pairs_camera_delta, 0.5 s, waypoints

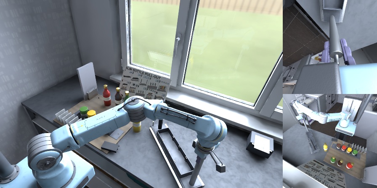R 245 280 706, -1 81 59, 82 -32 46, 25. Base. Camera 886, 1 -81 -58

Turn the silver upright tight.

position x=-1 y=-1 z=-3 rotation rx=-0.2 ry=+10.7 rz=+7.7 grip=+10
